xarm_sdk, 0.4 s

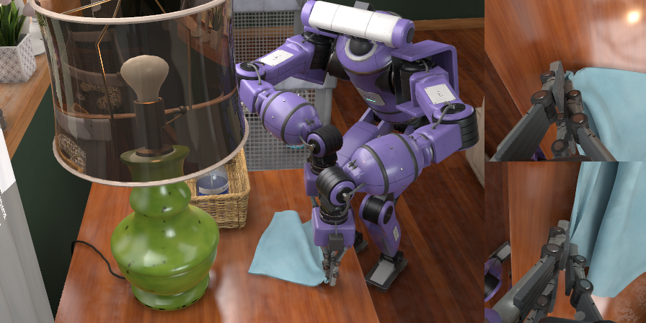R 615 166 676, 0 0 -100, 67 -75 0, 3. L 758 293 676, 0 0 -100, 66 -75 0, 0. Camera 1663 843 1652, -63 -57 -54, -66 75 -2
right.set_servo_cartesian([615.0, 165.5, 676.3, 179.8, 0.0, 41.7])
right.set_gripper_position(22)
left.set_servo_cartesian([757.6, 292.9, 676.2, 179.9, 0.3, 41.6])
left.set_gripper_position(0)

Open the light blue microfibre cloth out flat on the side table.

right.set_servo_cartesian([654.1, 133.0, 748.9, 172.1, 0.1, 42.6])
right.set_gripper_position(39)
left.set_servo_cartesian([796.1, 263.1, 747.4, 172.2, -0.5, 42.4])
left.set_gripper_position(10)
